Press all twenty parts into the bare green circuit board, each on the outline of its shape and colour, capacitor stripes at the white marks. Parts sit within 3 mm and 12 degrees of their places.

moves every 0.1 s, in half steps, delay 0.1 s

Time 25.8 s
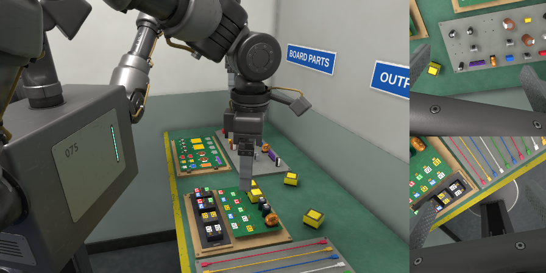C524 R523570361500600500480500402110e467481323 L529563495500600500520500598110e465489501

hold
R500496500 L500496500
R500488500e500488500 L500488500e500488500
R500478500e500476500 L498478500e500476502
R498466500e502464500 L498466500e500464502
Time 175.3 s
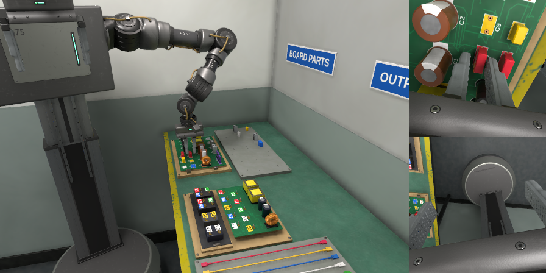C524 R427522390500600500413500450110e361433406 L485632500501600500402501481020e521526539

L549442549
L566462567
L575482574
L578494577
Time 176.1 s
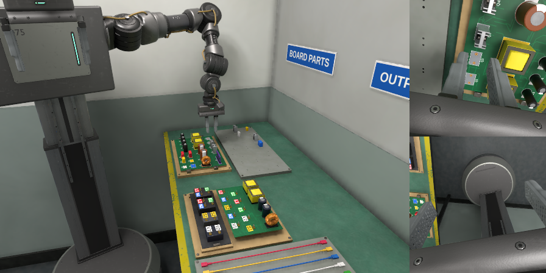C524 R427522390500600500413500450110e361433406 L510619525501600500402501481025e506503566

L578498577
L579498575
L579498575
L579500575e500506502
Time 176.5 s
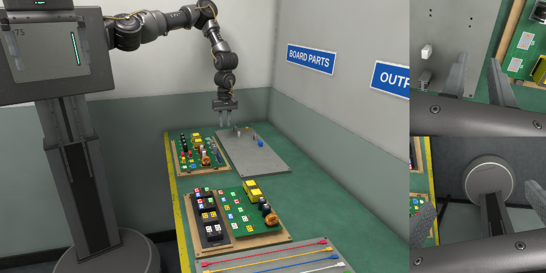C524 R427522390500600500413500450110e361433406 L526619542501600500402501481025e502499569

L579500575
L578504577
L576508577
L570524567
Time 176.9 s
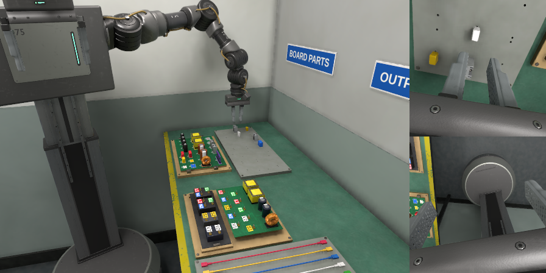C524 R427522390500600500413500450110e361433406 L544620560501600500402501481025e505502566

L560538557500498500500
L541548539
L526550524
L511540508
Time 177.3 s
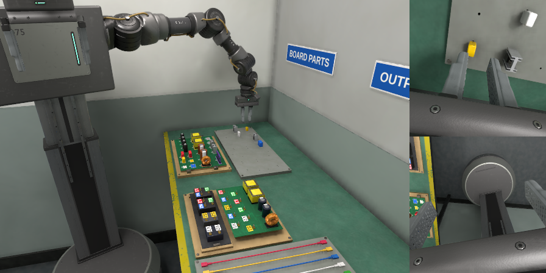C524 R427522390500600500413500450110e361433406 L554626570500600499402500480025e510509560

L502526502
L498512500
hold
hold
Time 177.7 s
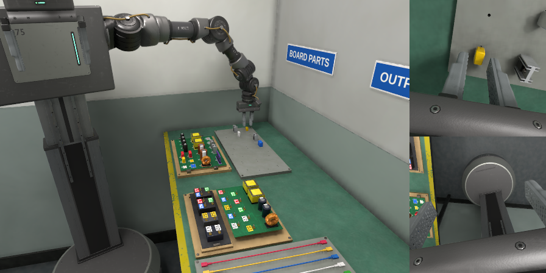C524 R427522390500600500413500450110e361433406 L556633571500600500402500480025e513515556

hold
L498508502500502500500
L498516502
L498522500
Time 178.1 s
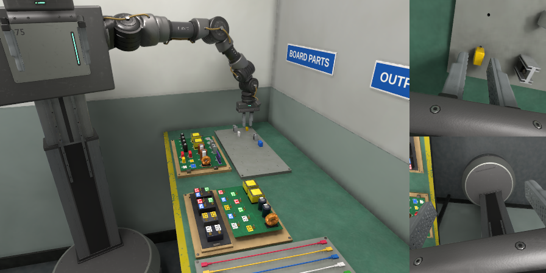C524 R427522390500600500413500450110e361433406 L556634571501600500402500481025e514515555

L498524500
L500518500
L500512500
hold
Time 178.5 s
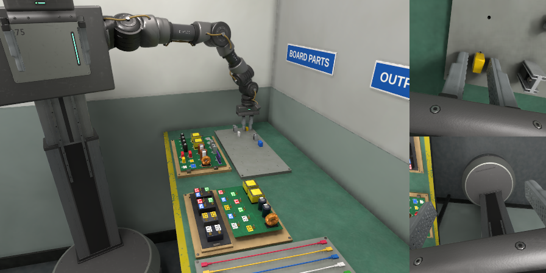C524 R427522390500600500413500450110e361433406 L556638571500600500402500481025e515519552

hold
hold
L498500498500500500475
hold
hold
